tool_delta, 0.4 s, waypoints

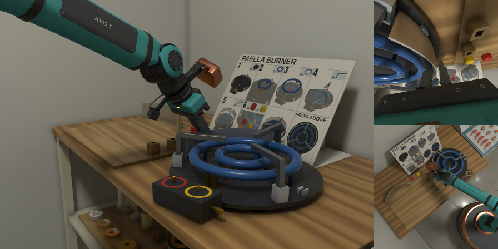R 45 246 899, 47 82 33, -58 1 81, 16. Camera 327, 0 25 97, 100 0 0

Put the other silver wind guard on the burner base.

R466543479487495483500
